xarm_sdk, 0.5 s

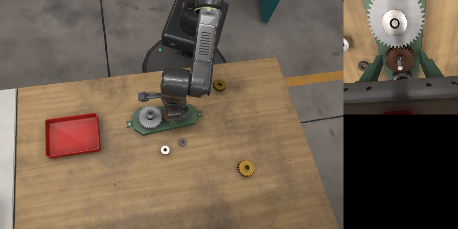R 590 30 43, 0 0 -100, -89 -45 0, 71. Base. Camera 952 85 929, -38 -5 -92, -29 96 7
arm.set_servo_cartesian([590.3, 30.5, 43.1, -179.9, 0.2, -63.2])
arm.set_gripper_position(550)
base.move(0.0, 0.0, 0.0)

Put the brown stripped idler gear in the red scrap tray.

arm.set_servo_cartesian([591.5, 30.8, 42.9, -180.0, 0.3, -63.2])
arm.set_gripper_position(326)
base.move(0.0, -0.2, 0.0)
